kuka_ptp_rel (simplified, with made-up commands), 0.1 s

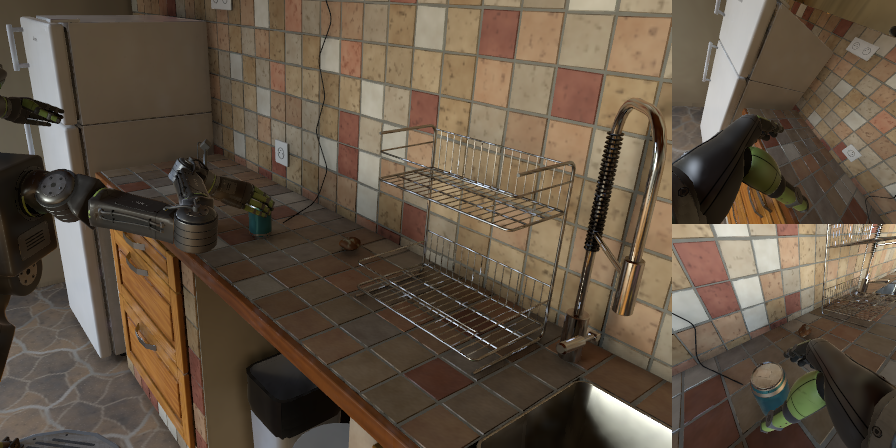R joints -47 79 51 129 26 -94 137, 399 -546 1016, 68 -20 -71, -18 -98 10, 96, tips 15 -8 124, 21 103 125, 4 104 125, -12 103 122, -28 102 104. L joints 90 37 -50 134 51 -93 139, 434 34 1226, 44 -81 -40, -87 -49 4, 96, tips 15 12 123, 21 -106 124, 4 -106 125, -13 -107 122, -28 -104 102. Torso joints 379. Camera -1077 -994 1578, 92 13 -38, 15 -99 2

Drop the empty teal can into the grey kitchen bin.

R: PTP_REL {A1 -0.47, A2 1.22, A3 -1.85, A4 -1.60, A5 -0.63, A6 1.69, A7 1.86}
R: GRIP(92.7)
R: SET_thumb({thumb_x 0.1, thumb_y 2.9, thumb_z 0.0})
R: SET_index({index_x 0.0, index_y -2.2, index_z -0.3})
R: SET_middle({middle_x 0.0, middle_y -1.2, middle_z 0.0})
R: SET_ring({ring_x 0.1, ring_y -2.7, ring_z 0.1})
R: SET_little({little_x 0.0, little_y -1.9, little_z 0.8})
